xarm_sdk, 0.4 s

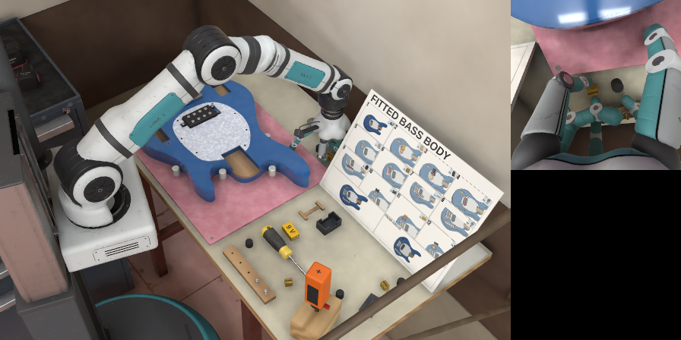R 692 143 14, 0 0 -100, 73 69 0, 50, tips 0 -22 147, 96 -31 141, 33 45 146, -13 18 147, 20 7 93. Base. Camera 107 -1004 1354, 21 64 -74, 94 -33 -2
arm.set_servo_cartesian([692.1, 143.2, 14.0, -179.8, -0.1, 133.4])
arm.set_gripper_position(271)
arm.move_thumb(0.0, -22.2, 146.8)
arm.move_index(96.1, -30.9, 140.6)
arm.move_middle(32.6, 44.8, 146.5)
arm.move_ring(-13.0, 17.9, 146.7)
arm.move_little(19.8, 6.6, 93.5)
base.move(0.0, 0.0, 0.0)

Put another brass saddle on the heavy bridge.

arm.set_servo_cartesian([692.3, 143.2, 11.2, -179.9, 0.0, 133.4])
arm.set_gripper_position(248)
arm.move_thumb(0.0, -18.2, 146.8)
arm.move_index(96.4, -31.0, 140.5)
arm.move_middle(32.7, 45.2, 146.6)
arm.move_ring(-11.0, 15.9, 146.7)
arm.move_little(19.9, 6.7, 93.2)
